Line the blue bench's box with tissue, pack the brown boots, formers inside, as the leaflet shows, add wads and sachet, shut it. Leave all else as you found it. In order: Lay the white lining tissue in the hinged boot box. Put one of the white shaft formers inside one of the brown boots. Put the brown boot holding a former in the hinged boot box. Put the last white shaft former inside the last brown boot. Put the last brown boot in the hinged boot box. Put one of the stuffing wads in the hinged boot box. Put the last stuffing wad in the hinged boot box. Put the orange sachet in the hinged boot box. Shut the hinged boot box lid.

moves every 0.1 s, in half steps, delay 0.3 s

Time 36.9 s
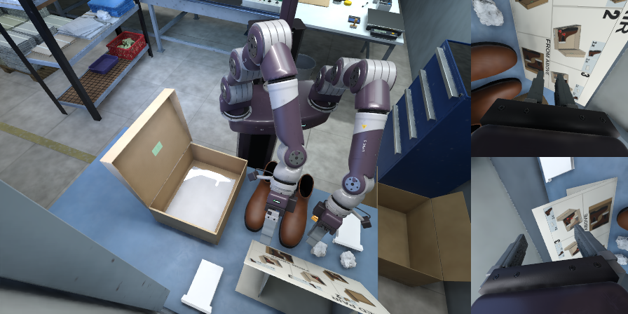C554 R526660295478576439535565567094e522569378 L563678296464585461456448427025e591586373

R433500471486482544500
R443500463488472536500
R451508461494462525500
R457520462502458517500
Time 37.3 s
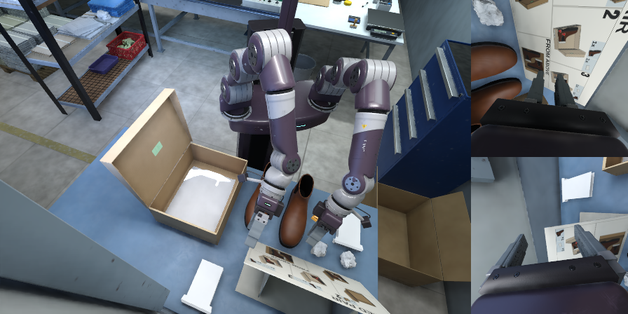C554 R510662292459562433509576564094e521573373 L563678296464585461456448427025e591586373

R458532466514456511500
R455540470522454511500
R450548468526454514500
R449556464527456518500
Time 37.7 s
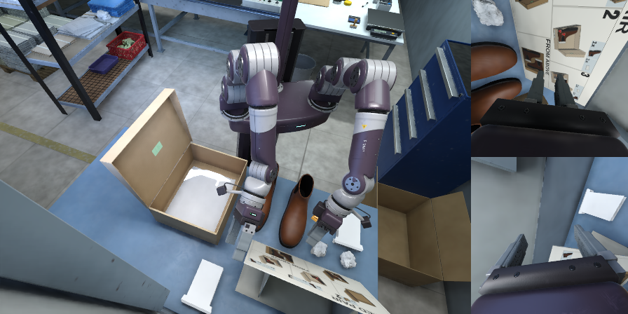C554 R500666283470555422477575562094e511578368 L563678296464585461456448427025e591586373

R452564465530460521500
R461574471534464524500
R470586485538466525500
R479594504540468523500
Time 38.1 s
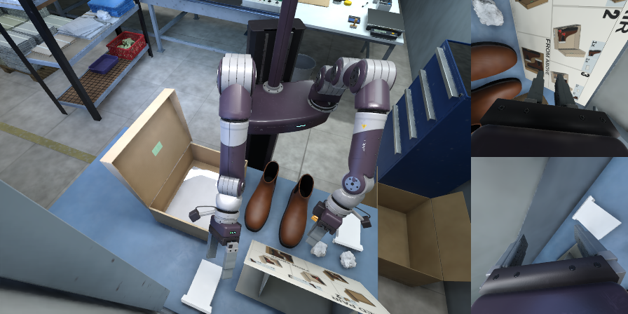C554 R489677275488568427448558563094e500586360 L563678296464585461456448427025e591586373

R482600518540468521500
R480604526538466521500
R482602525532466521500 L502498502
R488594518526468522500
